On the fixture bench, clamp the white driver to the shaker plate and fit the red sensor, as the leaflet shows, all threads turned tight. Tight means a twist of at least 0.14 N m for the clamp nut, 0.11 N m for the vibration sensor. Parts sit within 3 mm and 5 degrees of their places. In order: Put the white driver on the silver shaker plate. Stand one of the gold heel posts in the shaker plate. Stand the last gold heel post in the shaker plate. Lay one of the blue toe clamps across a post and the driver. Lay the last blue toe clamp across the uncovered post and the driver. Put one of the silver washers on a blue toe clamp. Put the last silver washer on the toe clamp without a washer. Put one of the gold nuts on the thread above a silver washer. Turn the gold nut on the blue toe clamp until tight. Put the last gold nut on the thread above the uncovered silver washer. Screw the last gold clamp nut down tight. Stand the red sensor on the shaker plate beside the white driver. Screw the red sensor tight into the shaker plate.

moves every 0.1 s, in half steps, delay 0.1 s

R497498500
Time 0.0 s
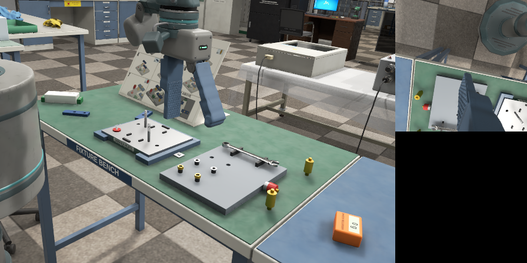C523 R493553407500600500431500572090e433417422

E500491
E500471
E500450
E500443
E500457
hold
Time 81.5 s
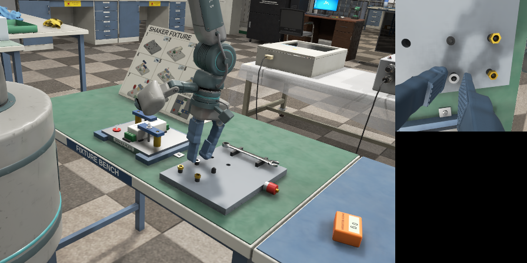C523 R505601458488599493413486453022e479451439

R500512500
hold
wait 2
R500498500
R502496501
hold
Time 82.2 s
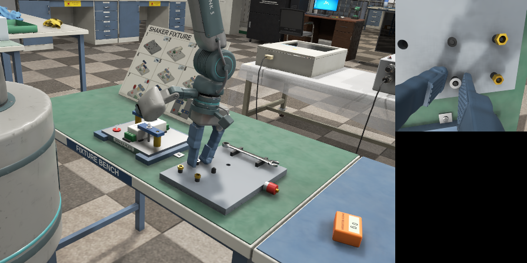C523 R505603458488599493413487453022e479453440

R498498499
R498500499
hold
hold
R498498499500502500492
hold
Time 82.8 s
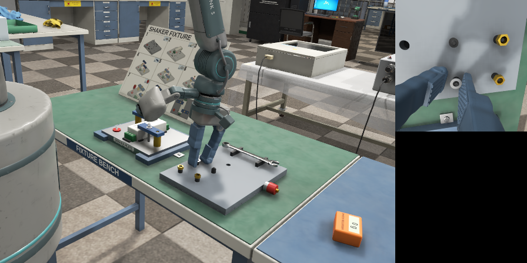C523 R506603458488599494413487453022e480453440

hold
hold
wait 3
R496494498
R496488498
R498480499
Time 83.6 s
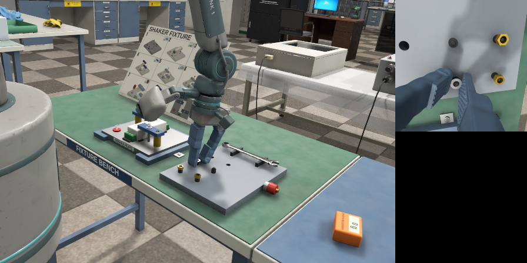C523 R505602458488599494413486453014e479452439

R499452502501498498500
R497424503500494500500
R484406515500488500500
R471410533500484500500
R452436559500478500500
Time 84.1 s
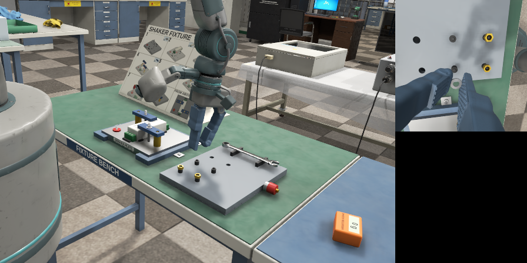C523 R504586460489599493415487448014e470439437

R438464576500476500500
R431486584500472500500
R431494586502472501500
R430498585502472501500
R431500583502472501500
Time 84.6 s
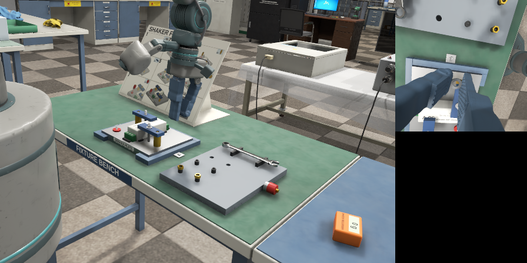C523 R488580480491599491429487430014e457437448

R432498584501472501500
R432500584501472501500
R430502584501474501500
R434508581503478500500
R447528563503484500500
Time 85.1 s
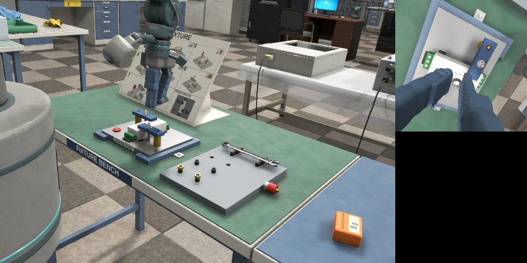C523 R470580502493599489449487415014e445441461

R465546541503488501500
R484536520
hold
hold
R500496496
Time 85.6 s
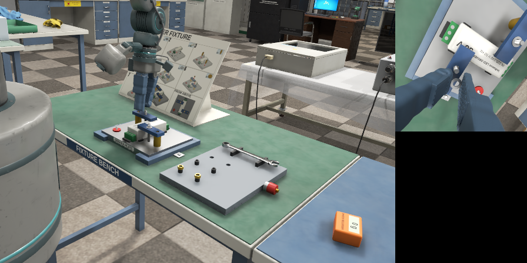C523 R464587511494599489455488412014e443447467

hold
hold
R501498497
R502498496
hold
hold
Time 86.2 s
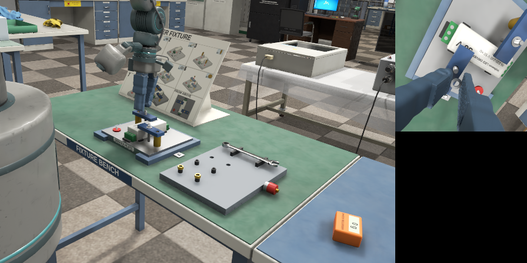C523 R464587511494599490455488412014e443447467

hold
R509502495498500501500
R516506493
R516506492
R509504495499500498500
R502502496
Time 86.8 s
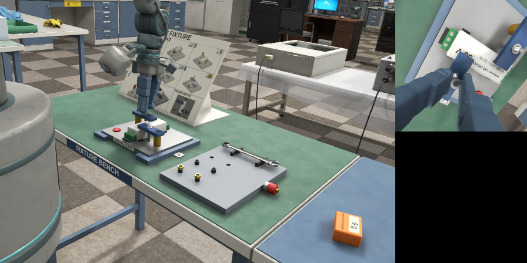C523 R467589510494599489455487412014e445448467

R501502497
hold
R499500498
hold
hold
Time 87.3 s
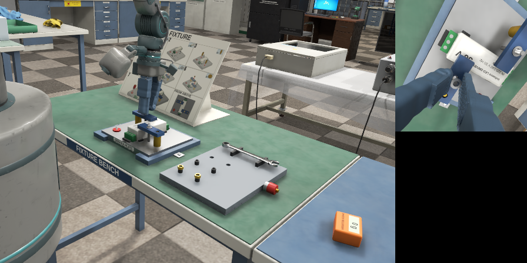C523 R467590510494599488455487412014e445449467

R501496497
hold
R501500497
R498506497
R499506498
R501504497
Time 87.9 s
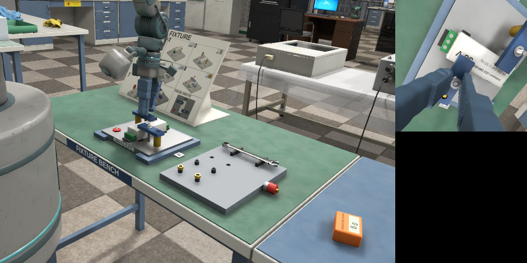C523 R467591510494599488455487412015e445450468

R501500497
hold
hold
R500500496500500500504
hold
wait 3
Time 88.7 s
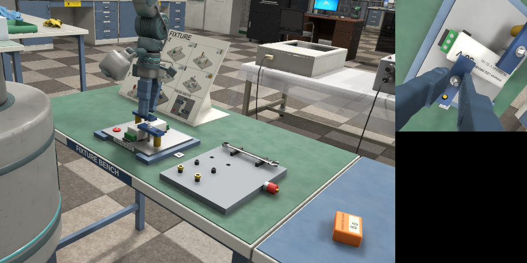C523 R467591510494599489455487412019e445450468

hold
R499498494
R499492491
R503466486502502499500
R511440475502504499500
R526442447500512500500
R541466418498520501500
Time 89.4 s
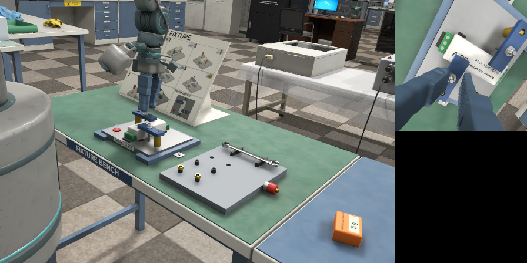C523 R468583506495599489453488413019e445442462

R551486405498524504500
R549494404497526502500
R548496403497528502500
R547496405498528501500
R549498404499530501500
